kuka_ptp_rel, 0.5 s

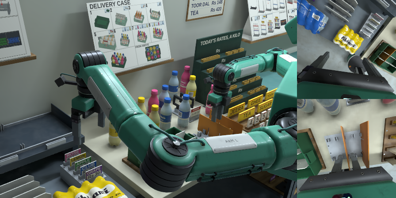R joints 73 64 -80 134 81 -91 88, 410 -265 106, -1 0 -100, -34 -94 0, 28. L joints 104 60 -87 90 -83 105 -149, 600 421 309, 0 0 -100, 0 -100 0, 110. Torso joints 590. Base. Camera 30 1241 901, 39 -81 -43, -89 -46 7

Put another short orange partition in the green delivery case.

R: PTP_REL {A1 -3.11, A2 -0.25, A3 -1.62, A4 -0.87, A5 -4.20, A6 2.63, A7 0.17}
R: GRIP(0.0)
L: PTP_REL {A1 -0.01, A2 -0.06, A3 0.00, A4 -0.08, A5 -0.01, A6 0.00, A7 -0.02}
